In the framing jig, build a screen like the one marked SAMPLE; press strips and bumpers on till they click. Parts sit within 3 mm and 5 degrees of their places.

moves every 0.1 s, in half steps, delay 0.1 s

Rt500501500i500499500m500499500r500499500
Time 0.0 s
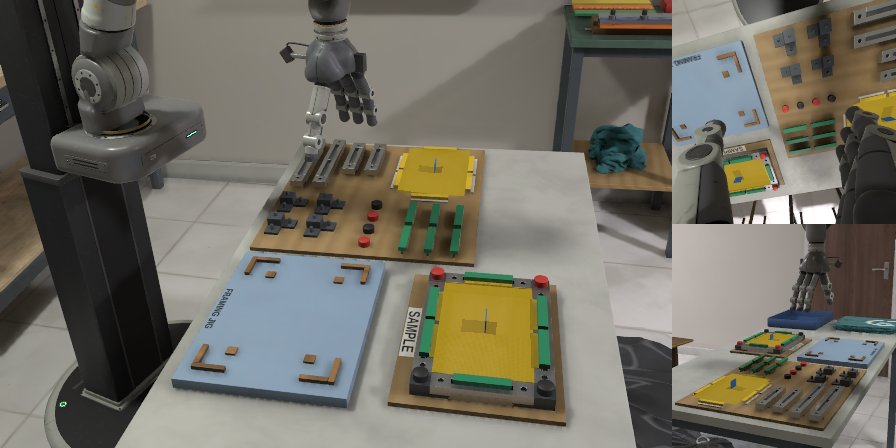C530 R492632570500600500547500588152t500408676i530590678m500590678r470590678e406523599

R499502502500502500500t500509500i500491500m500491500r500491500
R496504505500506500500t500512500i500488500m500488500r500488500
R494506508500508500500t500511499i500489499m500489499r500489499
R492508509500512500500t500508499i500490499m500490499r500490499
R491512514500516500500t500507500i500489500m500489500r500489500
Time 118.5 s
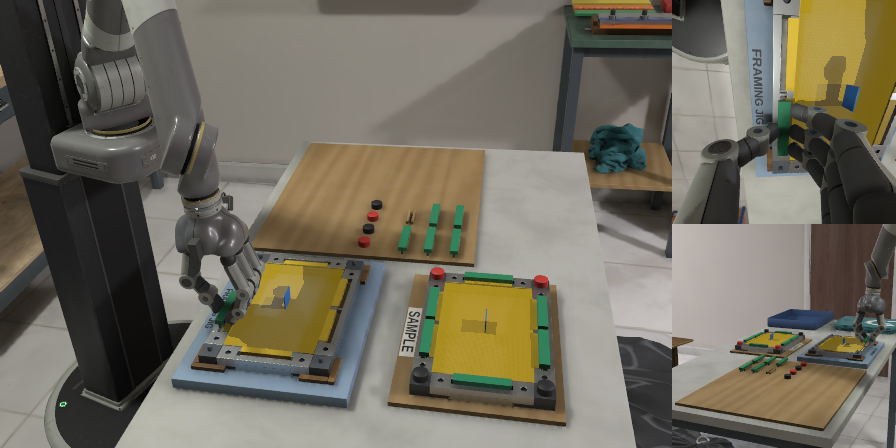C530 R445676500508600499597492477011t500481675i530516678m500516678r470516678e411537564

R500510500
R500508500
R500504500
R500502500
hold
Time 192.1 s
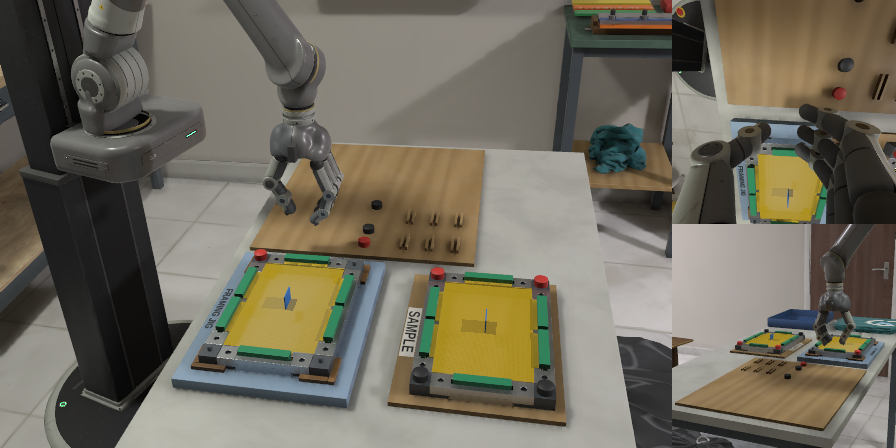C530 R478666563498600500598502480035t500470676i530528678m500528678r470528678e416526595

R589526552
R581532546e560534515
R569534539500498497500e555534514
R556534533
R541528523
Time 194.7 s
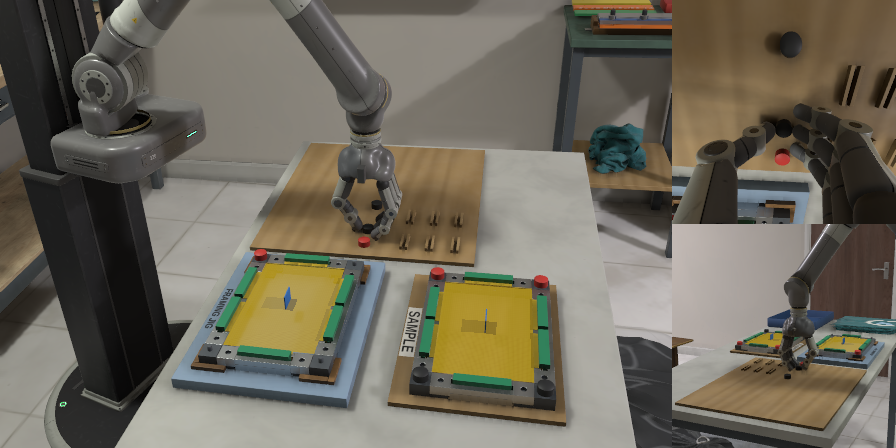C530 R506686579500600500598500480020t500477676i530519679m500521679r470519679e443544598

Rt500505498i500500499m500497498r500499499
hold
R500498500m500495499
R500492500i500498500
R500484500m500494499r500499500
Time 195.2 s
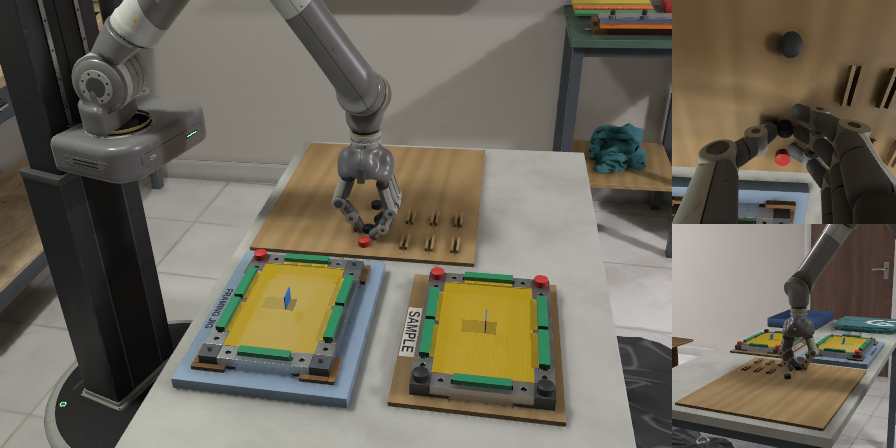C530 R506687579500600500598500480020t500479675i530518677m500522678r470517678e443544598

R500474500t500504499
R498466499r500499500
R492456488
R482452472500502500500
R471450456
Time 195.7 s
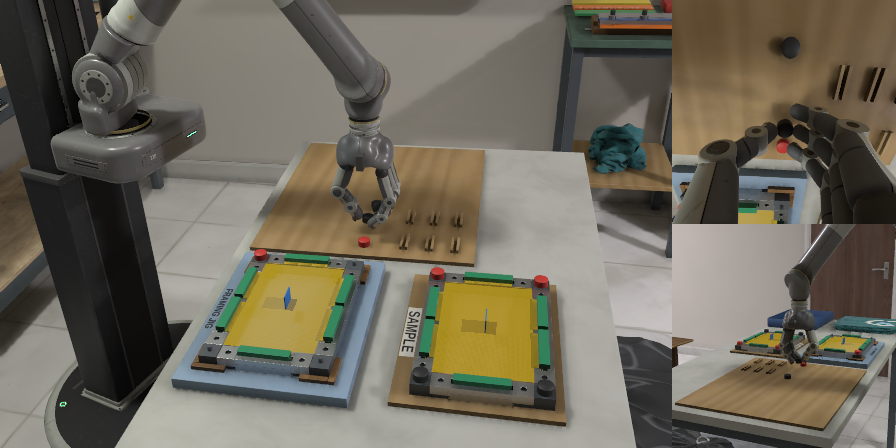C530 R505679578500600500598500480020t500479676i530516677m500522679r470516678e438539598

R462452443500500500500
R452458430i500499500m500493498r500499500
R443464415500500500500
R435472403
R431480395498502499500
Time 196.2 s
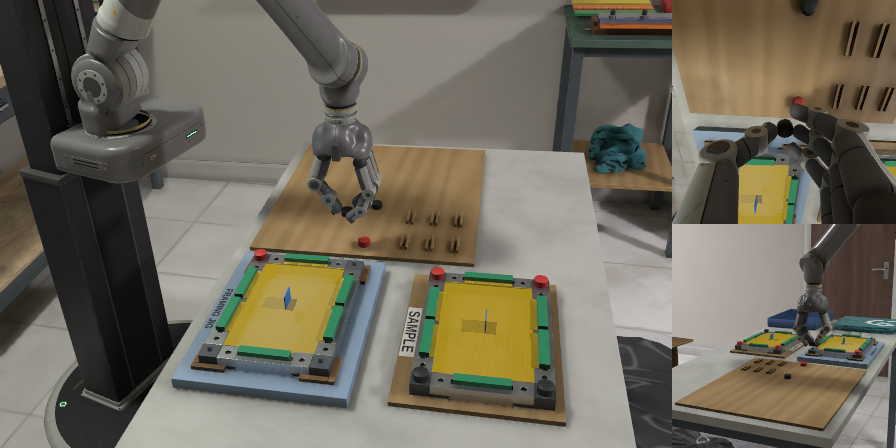C530 R494666561501600500598499480019t500479676i530516677m500522679r470515677e426532593

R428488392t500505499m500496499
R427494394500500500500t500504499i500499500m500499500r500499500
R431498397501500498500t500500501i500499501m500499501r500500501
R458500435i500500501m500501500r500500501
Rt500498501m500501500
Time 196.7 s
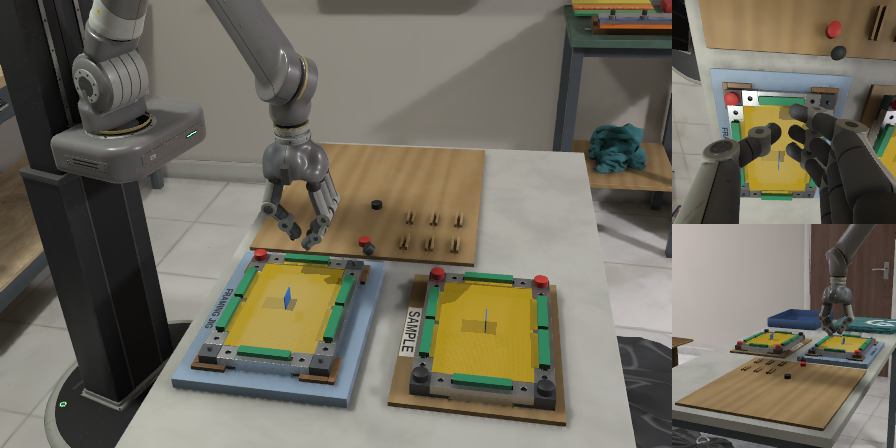C530 R474663531503600500598497480008t500484674i530515678m500516677r470514678e417530583

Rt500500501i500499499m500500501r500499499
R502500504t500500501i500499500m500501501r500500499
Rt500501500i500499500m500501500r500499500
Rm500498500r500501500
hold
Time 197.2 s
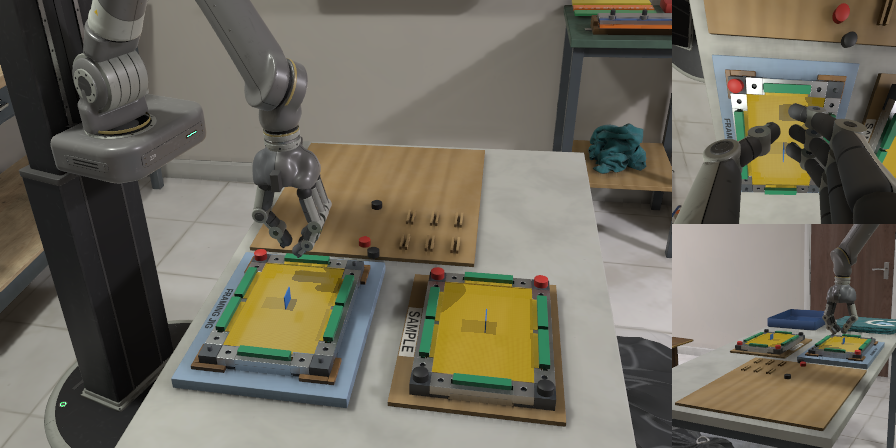C530 R472663529503600500598497479011t500483676i530514678m500517678r470514678e416530582

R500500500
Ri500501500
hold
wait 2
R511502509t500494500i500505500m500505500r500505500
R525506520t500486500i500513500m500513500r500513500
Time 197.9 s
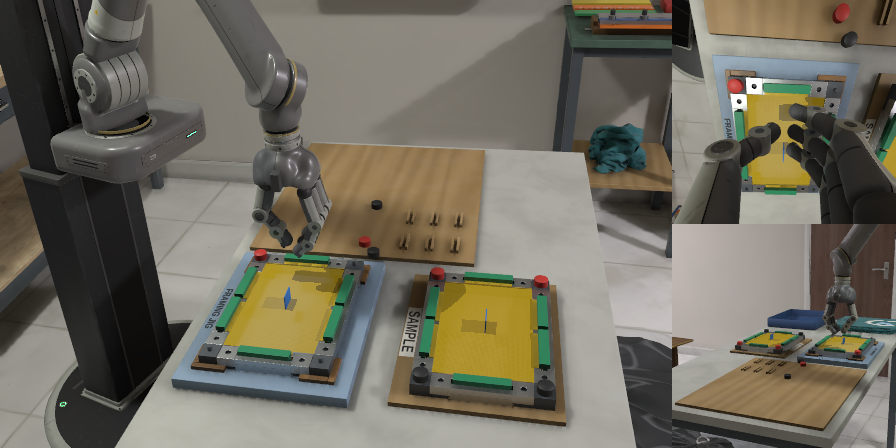C530 R473663529503600500598497479008t500483676i530515678m500515678r470515678e417530582

R540512530
R551514539500500503500
R563518549
R574524558
R580528560500500500500
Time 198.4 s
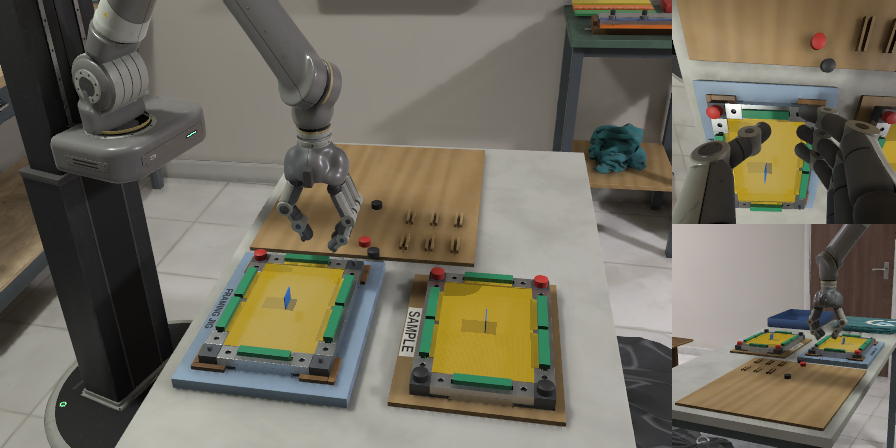C530 R486667540501600500598499479034t500470676i530528678m500528678r470528678e424533584

R577532560
R568534553500500500500
R555532543500500500500
R540528533500500500500
R528524523
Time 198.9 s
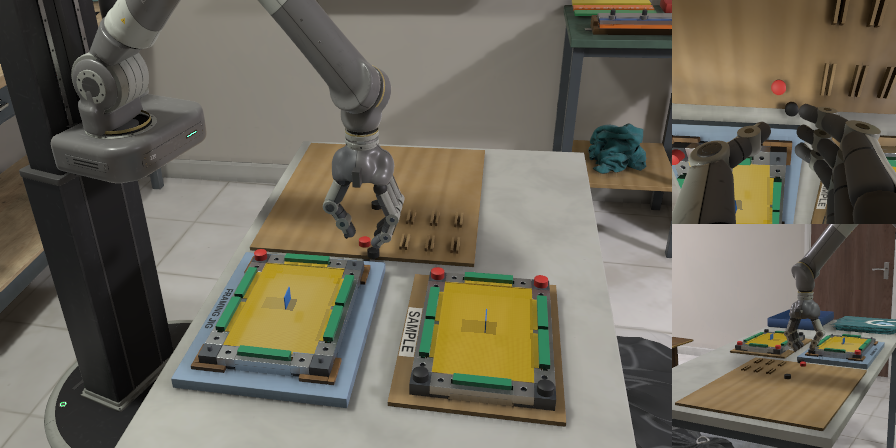C530 R505676554500600500598500479035t500470676i530528678m500528678r470528678e437542587

R514518511
R503512503
hold
R498502499
hold
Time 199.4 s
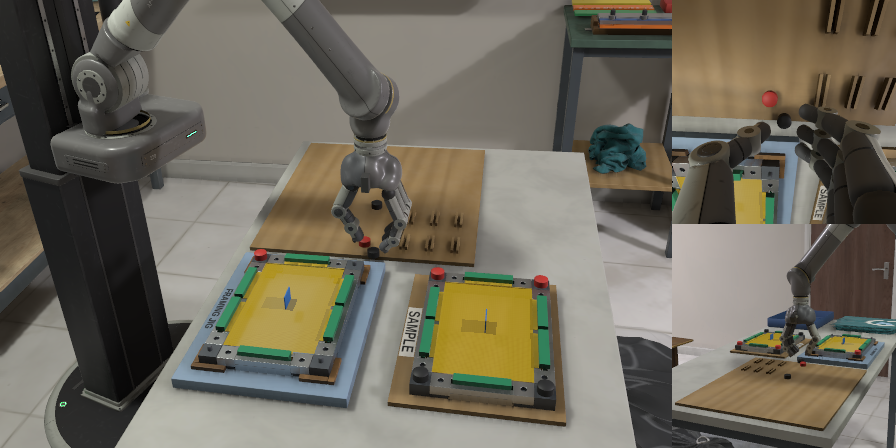C530 R508680556500600500598500479035t500470676i530528678m500528678r470528678e441545588

hold
hold
R500504500
R500510500
R500516500
R500518500499500502500
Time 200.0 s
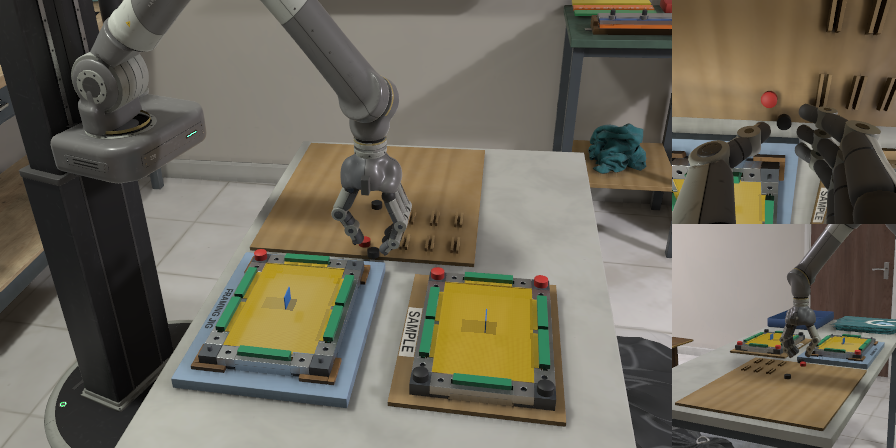C530 R508681556500600500598500479035t500470676i530528678m500528678r470528678e442545588

R500518500
R500516500
R500514500
R500512500t500504500i500496500m500495500r500497500
R500508500t500512500i500488500m500488500r500489501
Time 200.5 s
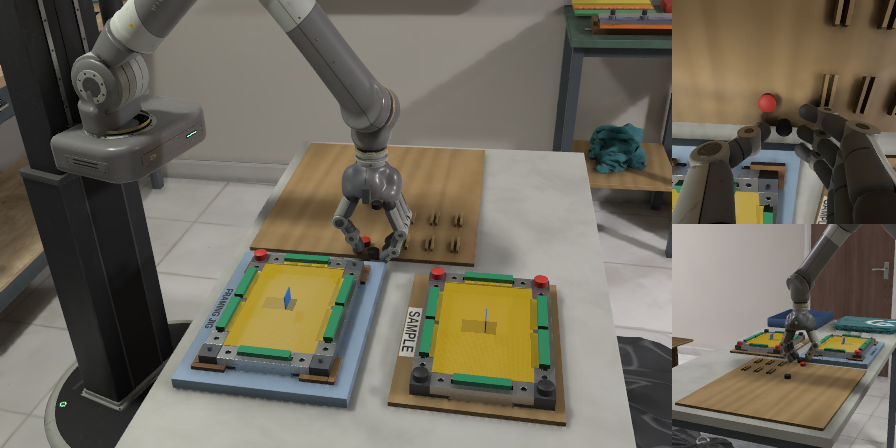C530 R508686556500600499598500479035t500470676i530528678m500528678r470527677e444548587

R497506500i500488500m500488500r500490501
Rt500510500i500494500m500494500r500490500
Rt500499500i500496500m500499500
Rt500503498i500499499m500495498r500499499
R500504497500502500500t500506497i500498499m500493497
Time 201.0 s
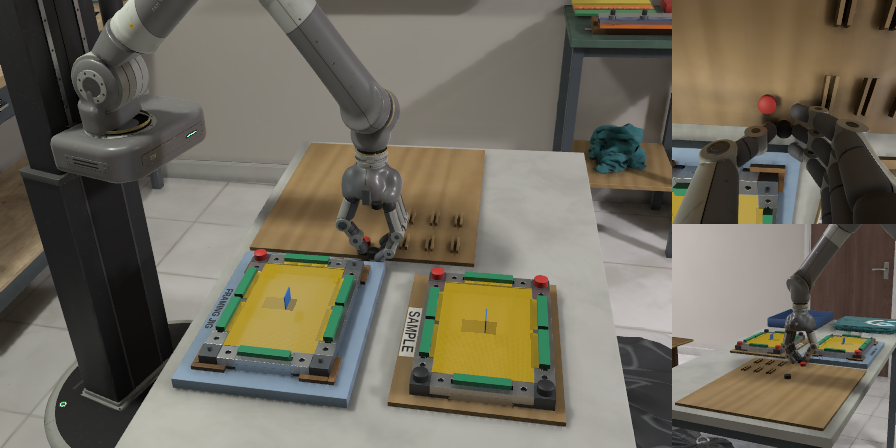C530 R508686557500600499598500479020t500477676i530516678m500521679r470517678e444548587

hold
R498500499m500494498
R498494499
R498486499
R500474497m500493498r500499500
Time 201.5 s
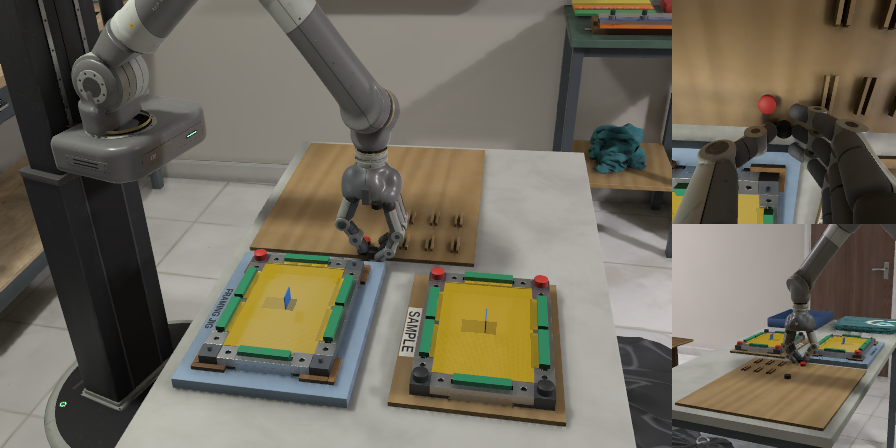C530 R508686557500600499598500479019t500478675i530515677m500520679r470518678e444548587

R500466497t500504499m500494499r500498500
R492456488t500502500i500501500m500495499r500499500
R479452478
R466450462r500501500
R455454450501500498500t500503499
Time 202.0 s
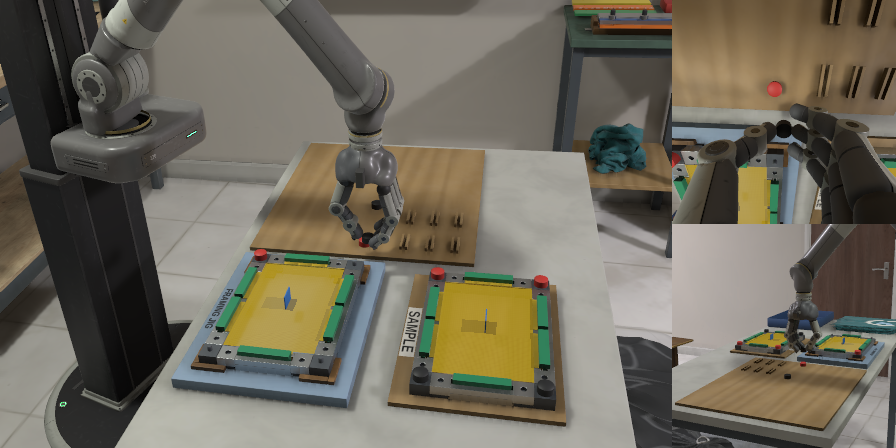C530 R504675553500600499598500479020t500478676i530516677m500520679r470517678e439542588

R443460438
R434464426
R425472415500500500500
R420482409500500497500
R417490406
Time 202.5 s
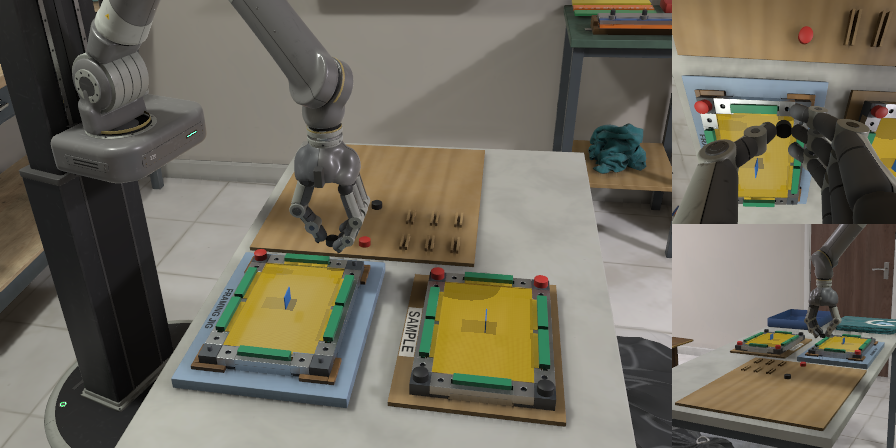C530 R487665533502600499598498479019t500478676i530516678m500520679r470518678e426535582

R415494405
R418496404
R418500404498500499500
R417504406t500504499i500499500r500499500
R415508408
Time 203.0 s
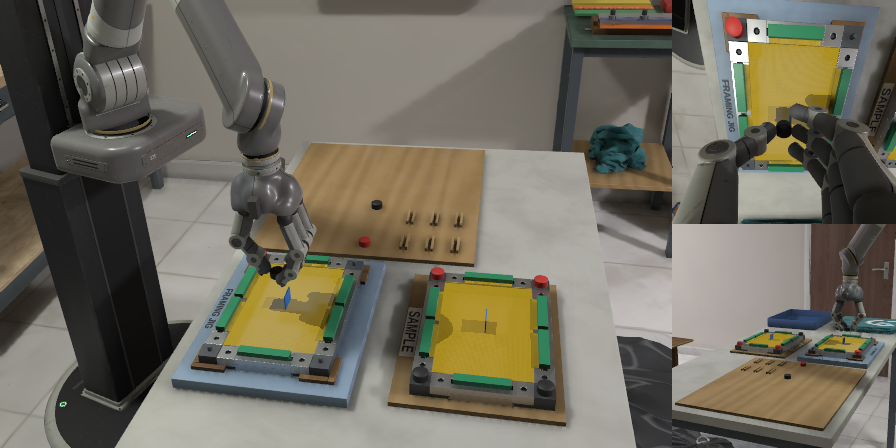C530 R463664506503600499598497479019t500478676i530516678m500520679r470518678e416535572

R422514413498500499500
R430522422t500503499
R441526433i500501500r500501500
R452530445
R463528460
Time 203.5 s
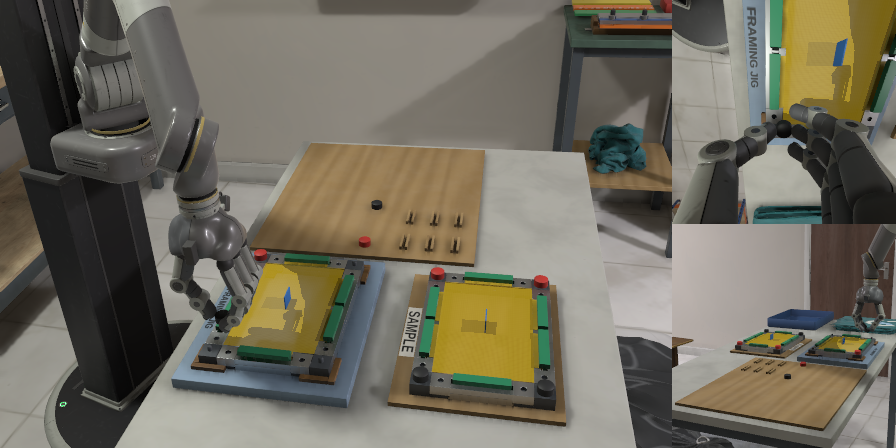C530 R444669484504600499598496479019t500478676i530516677m500520679r470517678e410540558

R474524471
R489516486
R498510496
R500506500
R499504502
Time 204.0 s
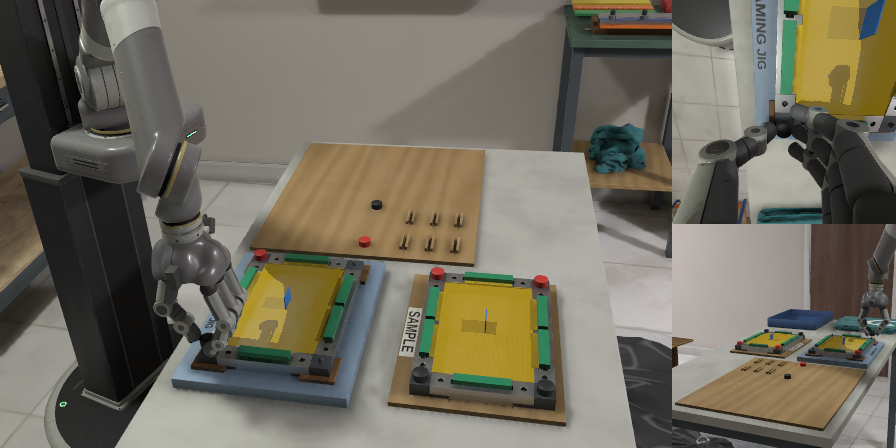C530 R440674479504600499598496479019t500478676i530516678m500520679r470518678e409544552

R500504500
R500502500501500498500
hold
hold
hold
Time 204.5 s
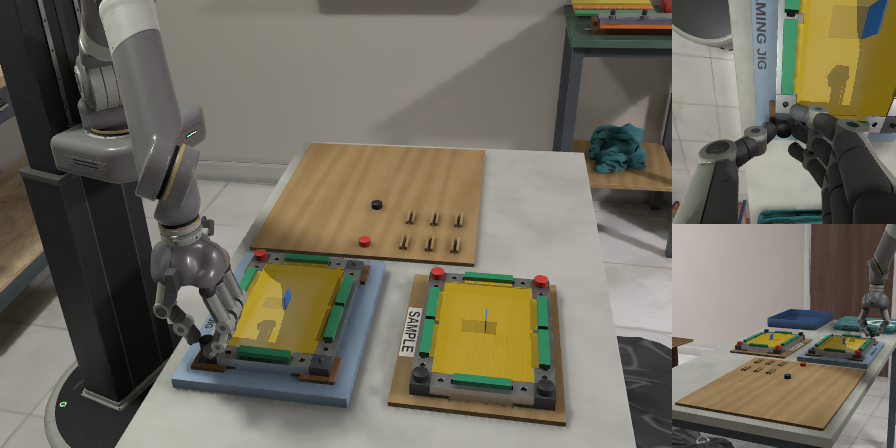C530 R439675479505600499598495479019t500478676i530516678m500520679r470518678e409545552

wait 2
R502498501
R503496503499500502500
R505498504
hold
R498504499
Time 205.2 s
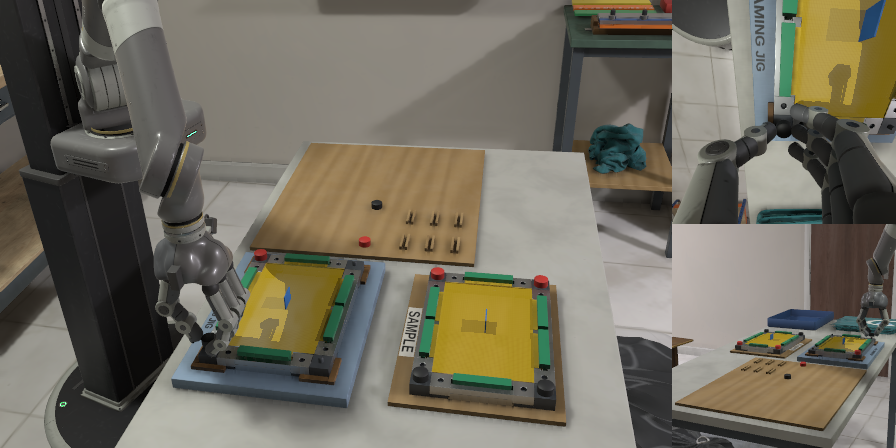C530 R440675480504600499598496479019t500478676i530516678m500520679r470518678e409544552

R498508499
R500508500
R500508500
R500508500
R500506500
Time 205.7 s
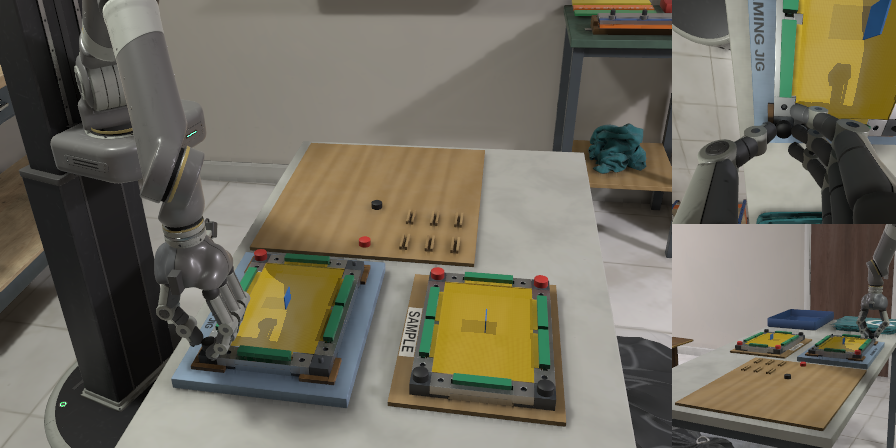C530 R440677479504600499598496479019t500478676i530516678m500520679r470518678e410545552

hold
hold
R500502500t500502499m500496499
Rt500501500m500499500
Rt500499500i500501500m500501500r500501500
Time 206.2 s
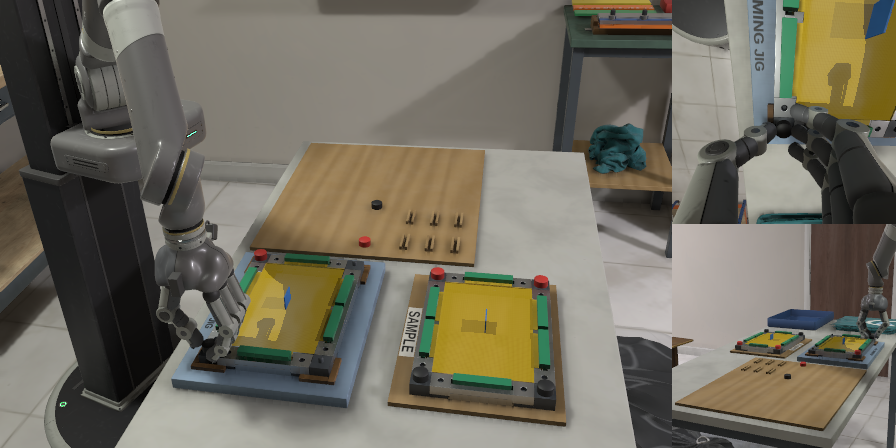C530 R440678479504600499598496479020t500478676i530516678m500520679r470518678e410546551

R500498500t500498500i500503500m500502500r500503500
R500494500500500503500t500496500i500504500m500503500r500504500
R500488500t500495500i500505500m500504500r500505500
R497484500502500504500t500495500i500508500m500506499r500506500
R493484502502500507500m500504499r500505500
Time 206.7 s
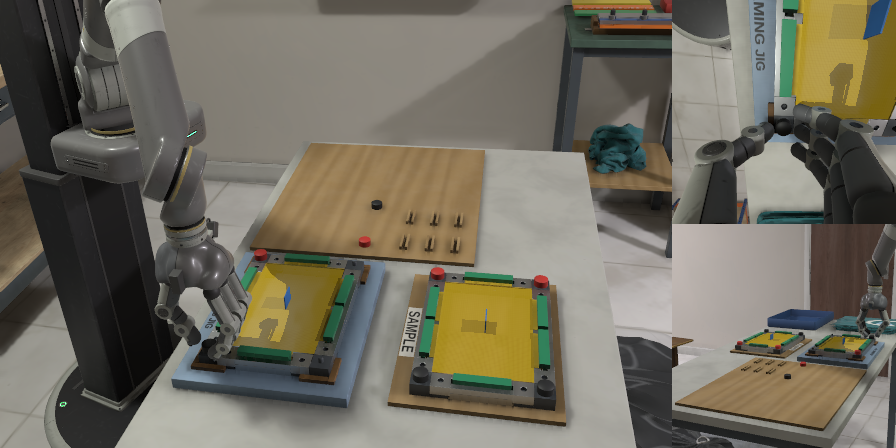C530 R440676479502600499598498479028t500473676i530521678m500525679r470522678e410545552

R487490503m500502499
R481494505501498506500
R476498504
R483504502
R489508501
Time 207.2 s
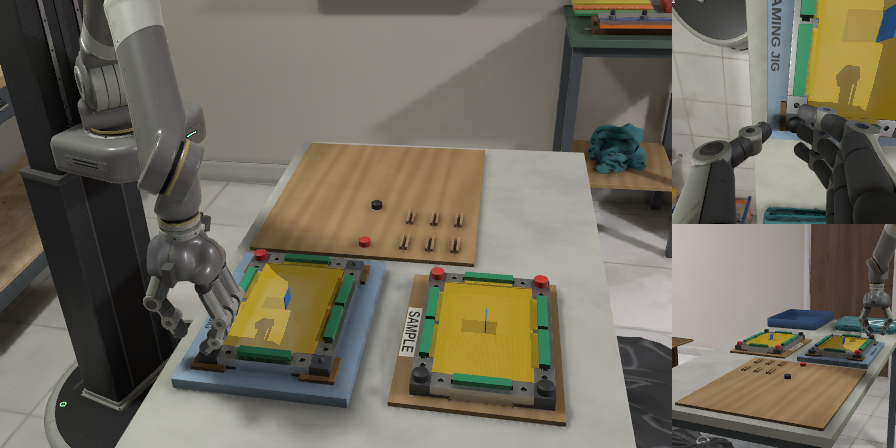C530 R435674480498600500598502480033t500471676i530526678m500527678r470526678e410544553

R496510502
R499514502
R499520502e512510495
R496524502m500500501
R496526502m500501502
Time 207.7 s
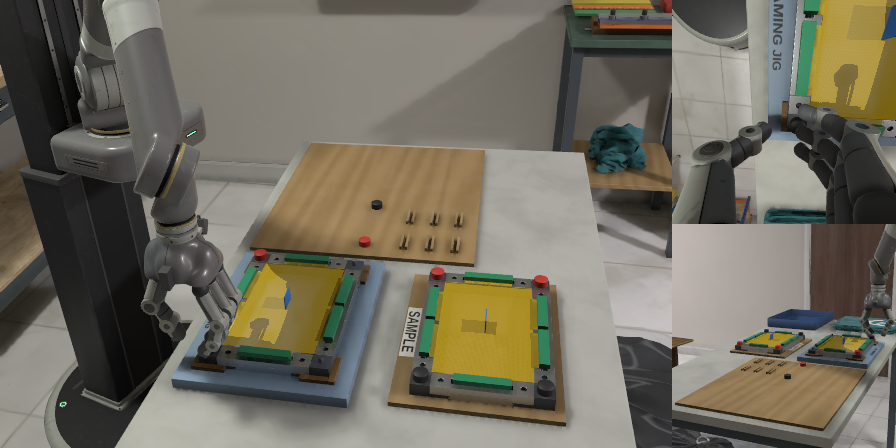C530 R435675480499600499598501480031t500471676i530526678m500526676r470526678e410544553

R495528503m500502503
R493530502m500503504
Rm500503505
Rm500504505
Rm500505506
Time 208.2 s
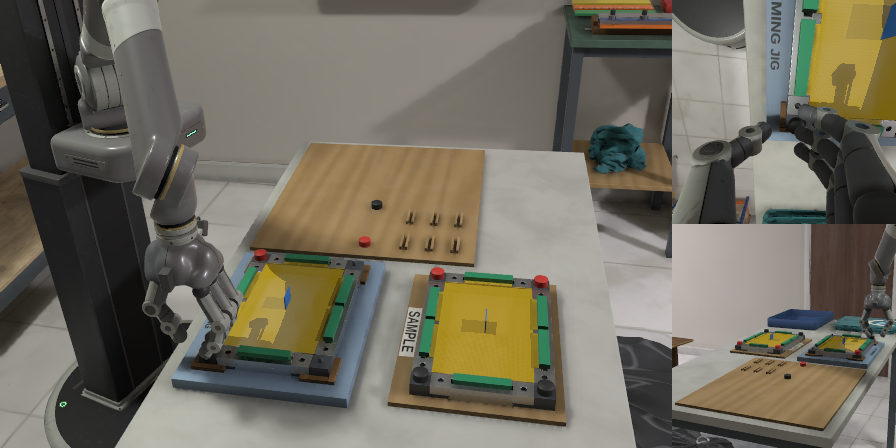C530 R435676480501600499598499480030t500471676i530526678m500524675r470526678e410544553

R492528504
R492526504m500506506
R492522504m500507506
R492514504m500507506
R495504503m500507505
R499492504503502505500t500499499i500502500m500508504r500502500
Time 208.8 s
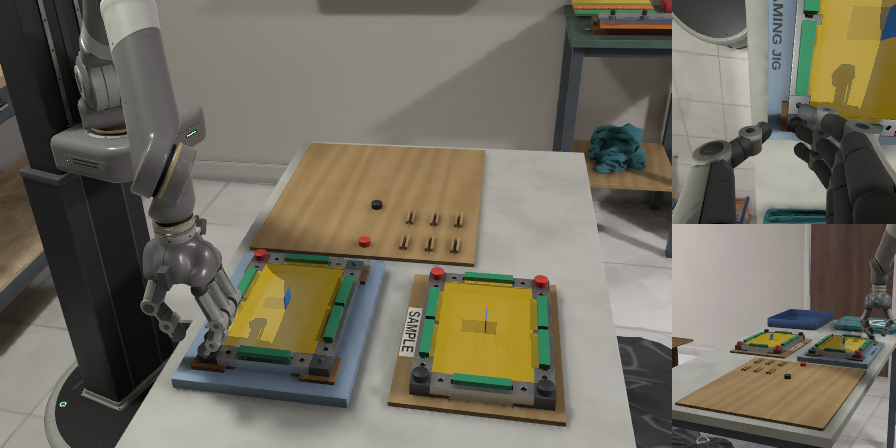C530 R435675480500600499598500480032t500471676i530526678m500526678r470526678e410544553

R510476513502508504500
R521462525500516503500t500499500m500503500
R529460537500526503500m500497497
R539466547502534501500m500495496
R550476562500540500500
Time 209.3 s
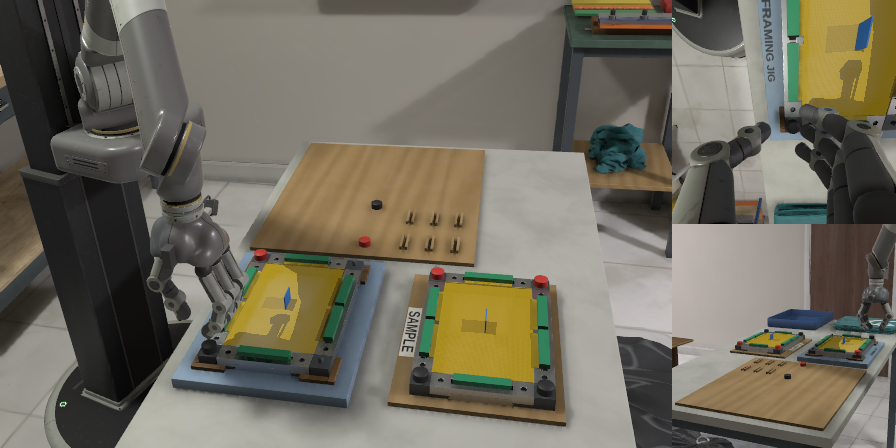C530 R438668485498600500595502468039t500470676i530528678m500532681r470528678e411540559

R557482575500546500500
R570488585500548500500
R574496589500550500500
R575500592500550500500
R573500594500550500500
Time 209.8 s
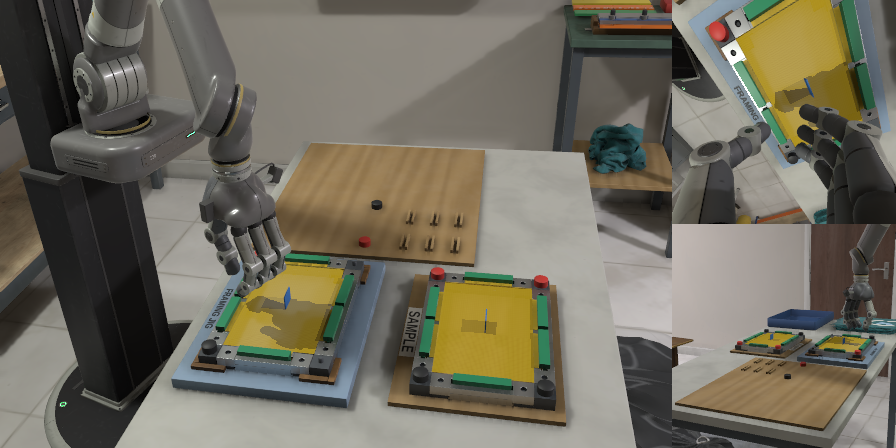C530 R455663506499600500572501431035t500470676i530528678m500528678r470528678e417534574

R573502594500550500500
R575504592500548500500
R575508592500548500500
R573514594500550500500
R573520594501550498500
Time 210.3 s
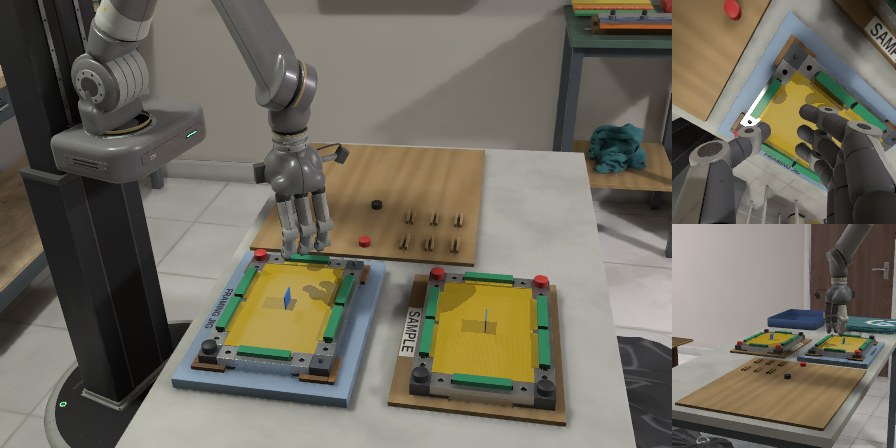C530 R476664532499600500532501405035t500470676i530528678m500528678r470528678e425533589

R573526591500548497500
R570532585498544499500
R563534578500538500500
R552534566500528500500
R542532553498518499500
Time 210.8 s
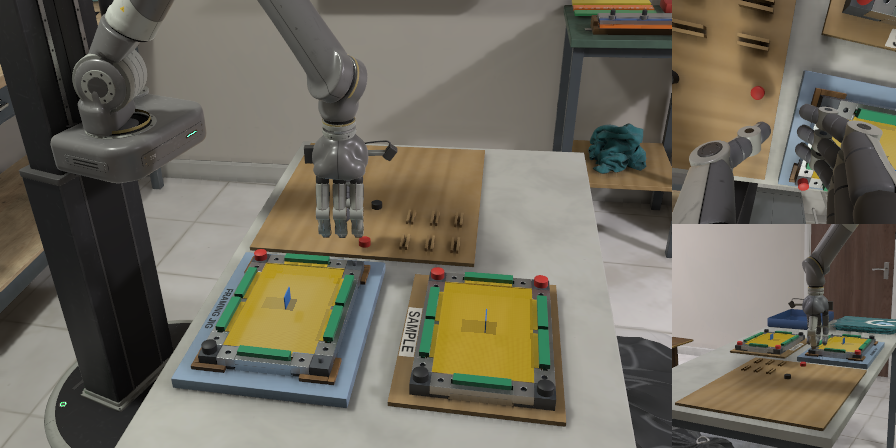C530 R495672557499600500489500401035t500470676i530528678m500528678r470528678e437538602

R532528539500510497500
R523524529
R510518513
R503512505
hold
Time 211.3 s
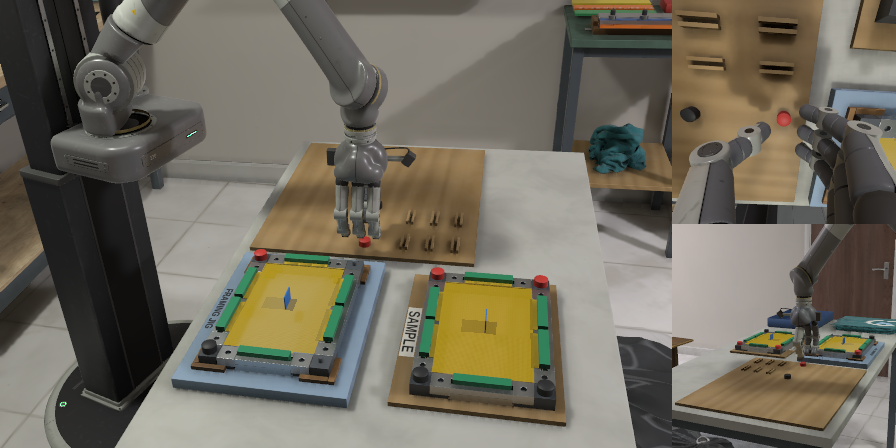C530 R503679567500600500480500402035t500470676i530528678m500528678r470528678e443542606

R498504499
hold
hold
hold
R501504498
R501510498
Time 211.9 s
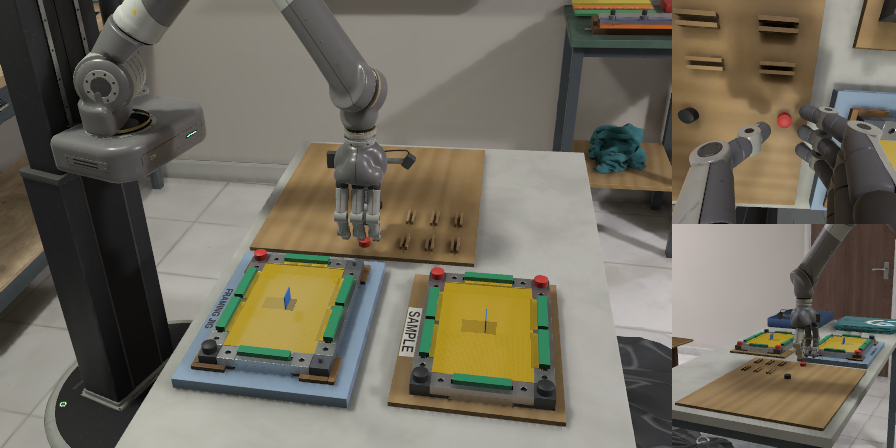C530 R503680567500600500480500402035t500470676i530528678m500528678r470528678e443543606

R501516498
R501516498
R501516498
R500516500
R500514500
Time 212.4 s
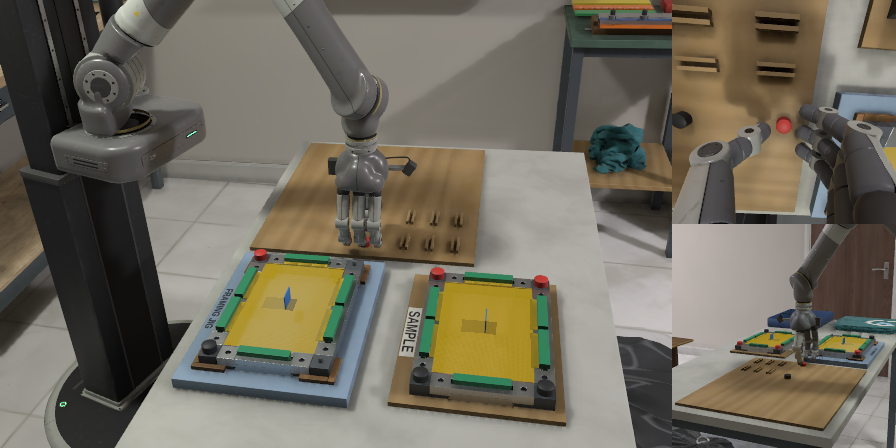C530 R504684566500600500480500402035t500470676i530528678m500528678r470528678e446545605

R500510500t500504500i500497500m500496500r500496500
R500506500t500512500i500489500m500488500r500488500
R500504500t500512500m500488500
Rt500507500i500489500m500494500r500490500
Rt500500499i500496500m500500499
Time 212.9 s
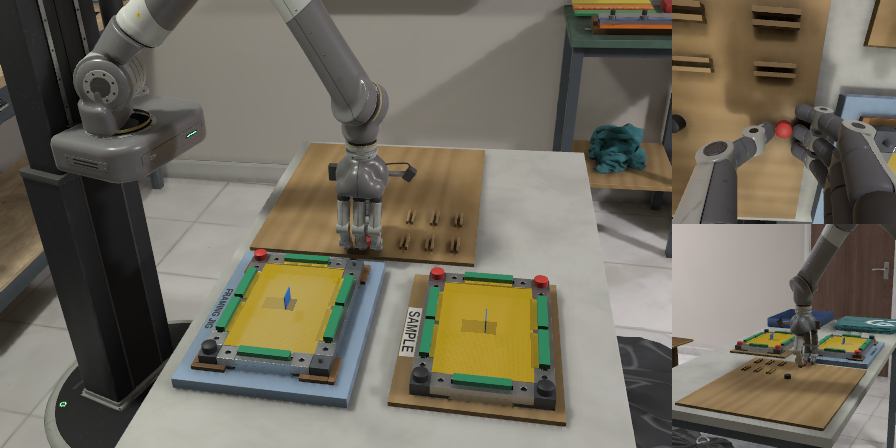C530 R504686567500600500480500402021t500477676i530521678m500521679r470520678e447546605

Rt500503499i500501500m500497499r500501500
Rt500506498i500501500m500495499r500500499
R500500500t500509497i500500499m500494498r500499499
R500492500
R500484500t500507498
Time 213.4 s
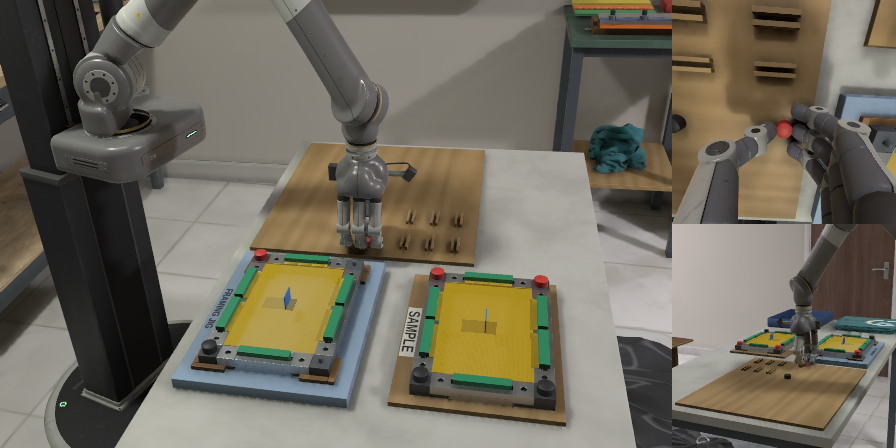C530 R504686567500600500480500402019t500479676i530517677m500521679r470516677e447546605

R500472500m500492498
R500462497t500505499
R497454487499500502500
R496450473
R493454458499500502500
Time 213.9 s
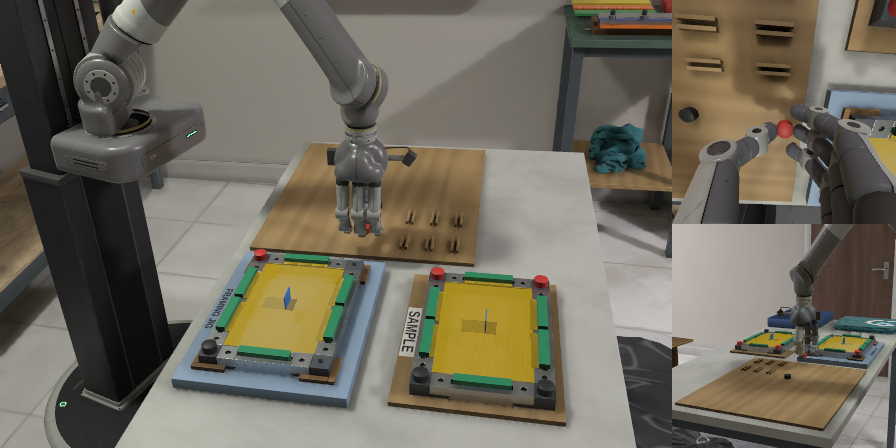C530 R503677565500600499480499402019t500479676i530516677m500522679r470515677e443542606

R490460440496500502500
R485474426496502502500
R485486418
R486502422497500500500
R489514434497500500500
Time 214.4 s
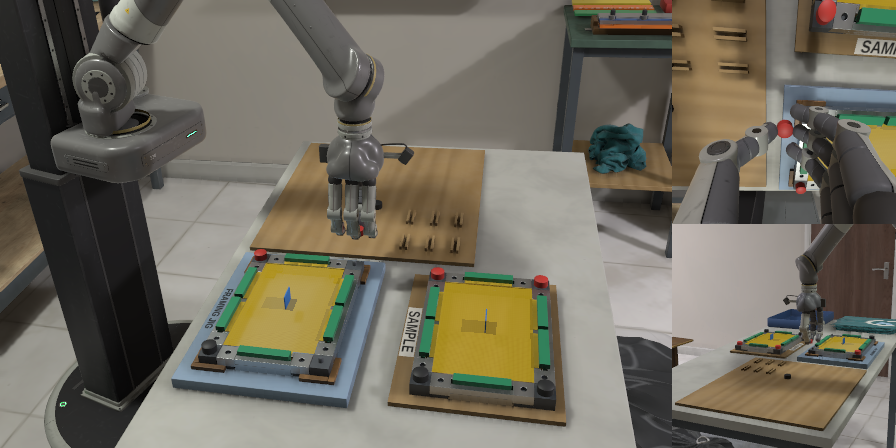C530 R500669546499600497480497402019t500479676i530516677m500522679r470515677e440540600

R491522454
R494522467
R497516482
R499510494
R500508503
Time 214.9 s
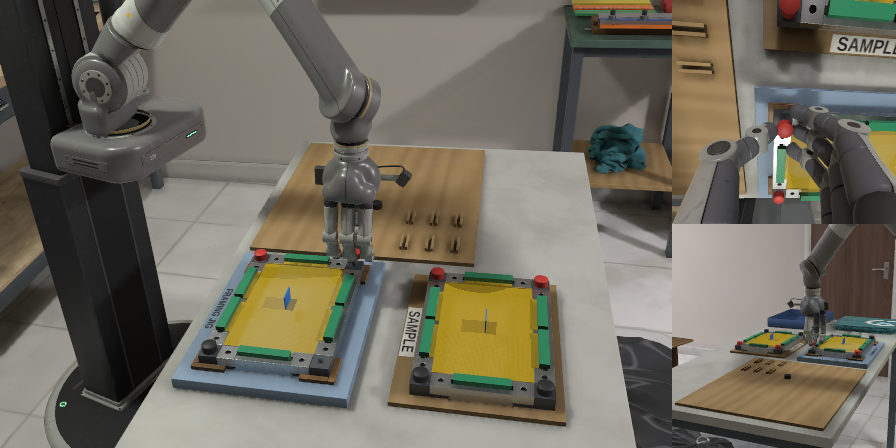C530 R498674536499600496480496402019t500479676i530517677m500522679r470515677e443545594

R499506502
hold
R500502500
hold
hold
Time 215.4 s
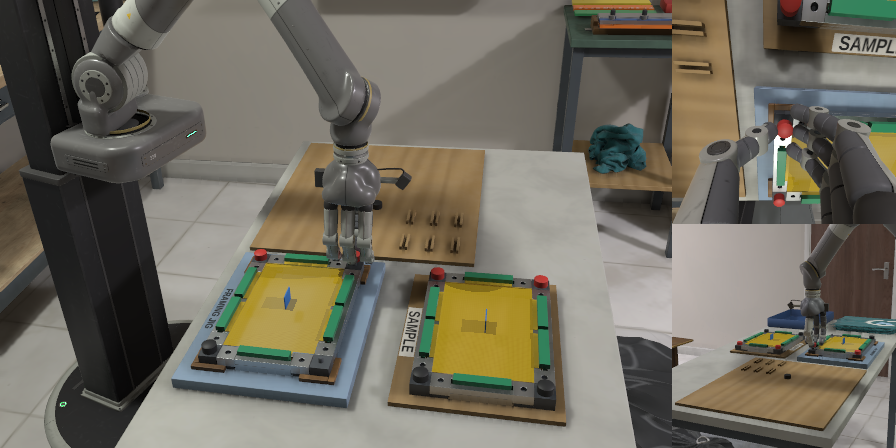C530 R498675536499600496480496402019t500479676i530517677m500522679r470515677e444545593

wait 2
R499500502
R500502503497500500500
R500504503
R500508500500500500500
R498510499
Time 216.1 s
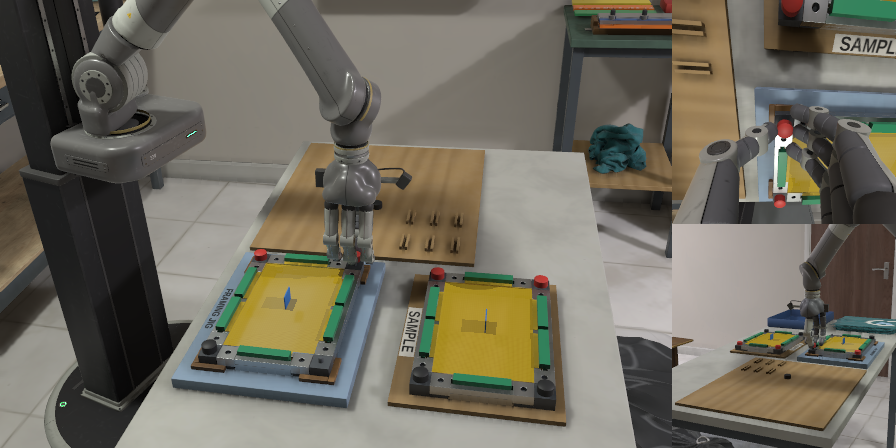C530 R499675537499600495480494402019t500479676i530517677m500522679r470515677e444545594

R498508499
R500506500
R500504500
hold
hold
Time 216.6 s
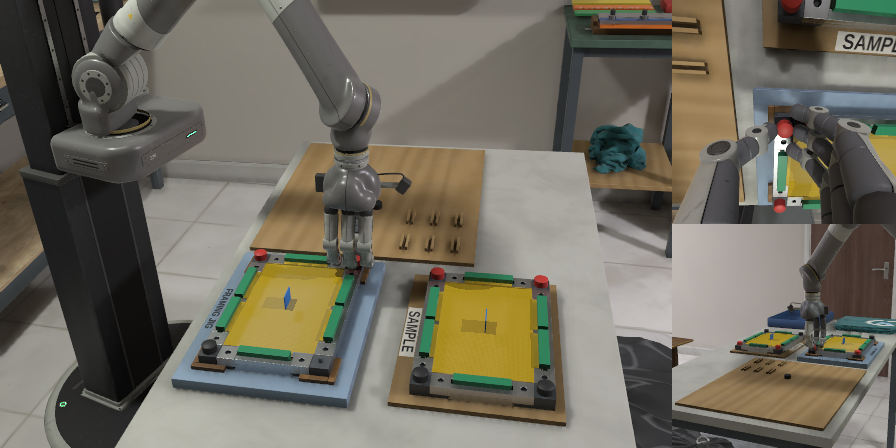C530 R498678536499600495479495402019t500479676i530517677m500522679r470515677e445546593

hold
R500502500t500502499m500495499
Rt500499500m500499500
Rt500498500i500502500m500501500r500502500
R500498500t500497500i500503500m500503500r500503500
R500492500503500500500t500496500i500505500m500504500r500505500
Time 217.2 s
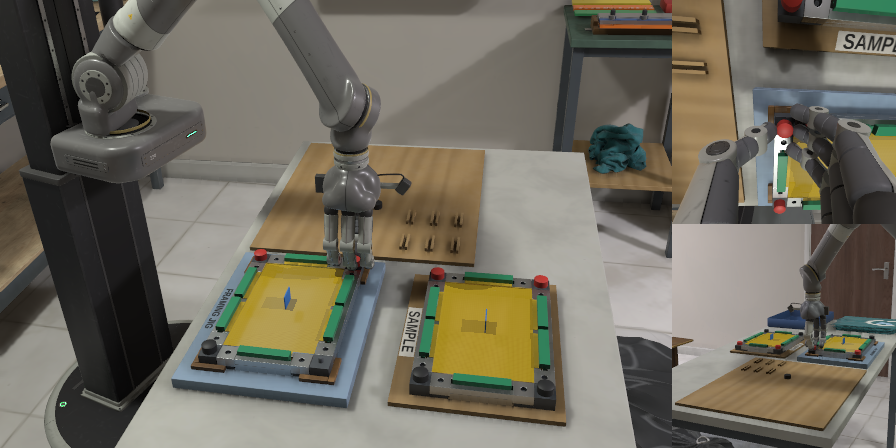C530 R498678536499600495479495402021t500478676i530517677m500523679r470515677e445546593

R502486501t500493499i500508500m500506499r500509500
R500482503506500499500t500494500i500507501m500503499r500509501
R501482506507500498500t500496500
R501488511507500498500
R503494518508500499500r500502500
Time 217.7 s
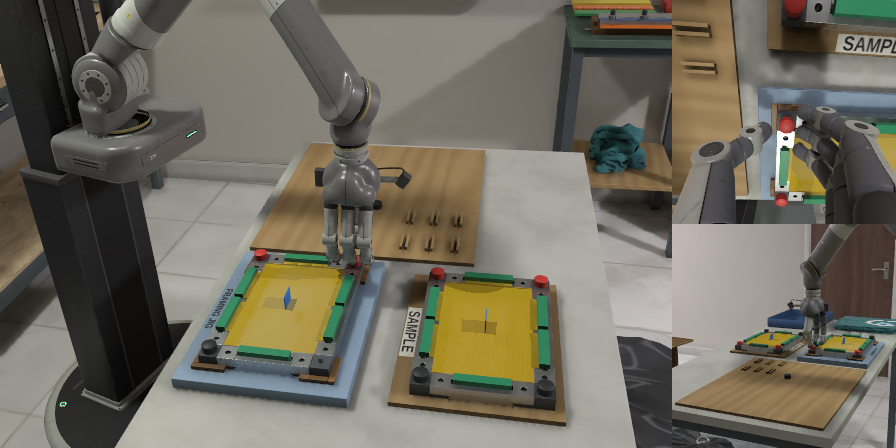C530 R499674537500600499480499402033t500471676i530525678m500528679r470525678e443545592

R505500519i500501500
R503504515
R501506511
R501510506
R500514500
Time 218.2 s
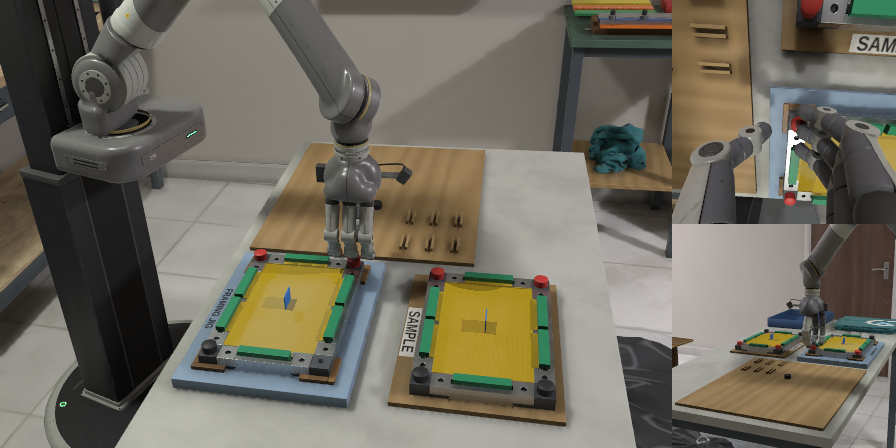C530 R499674541500600502480502402033t500471676i530526678m500528679r470527678e442544593

R499518502
R500522503m500501501
R499526504
R499526504
R501526506m500503503
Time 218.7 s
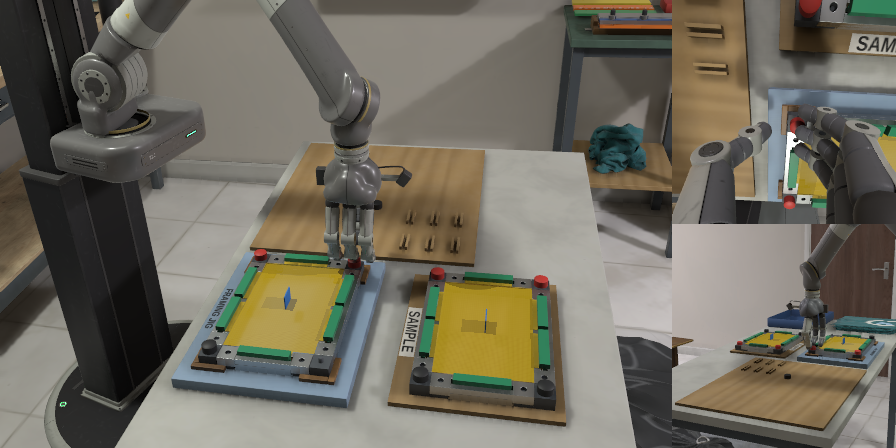C530 R499676541501600501479501402031t500471676i530527678m500525676r470527678e443545593

Rm500504504
Rm500505505
Rm500505506
Rm500506506
Rm500507506
R499520507m500507506
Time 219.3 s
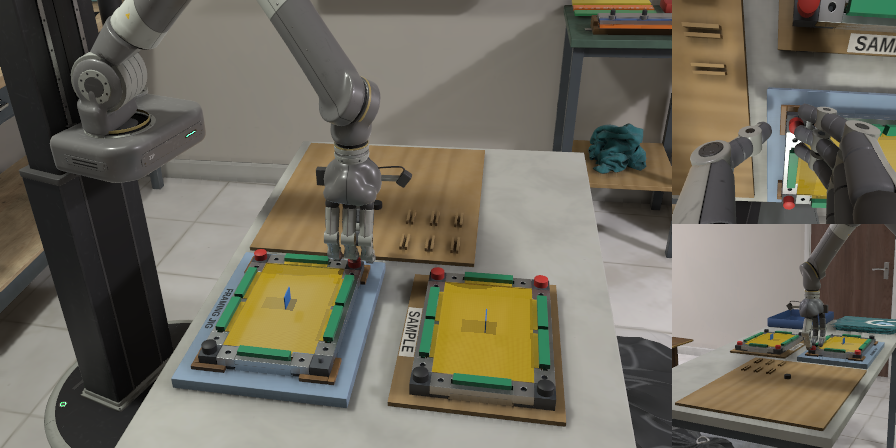C530 R499676541500600500479500402030t500471676i530527678m500524676r470527678e443545593

R499514507m500508506
R501504506m500508506
R501494506t500499500i500501500m500509504r500501500
R501484514m500508503
R503472525i500501500m500506501
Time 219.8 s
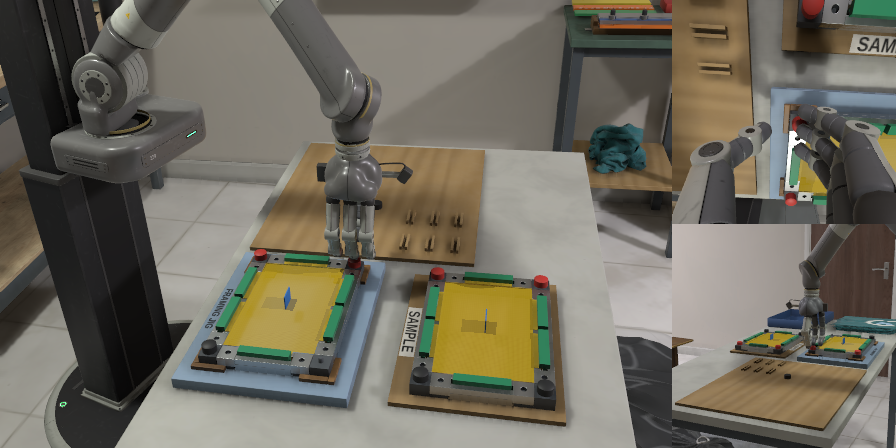C530 R500674542500600501480501402035t500471676i530527678m500529681r470527678e442544594

R507466542m500498497
R511470556500500500500m500495496
R514478571m500495497
R517486584499500502500
R520494596
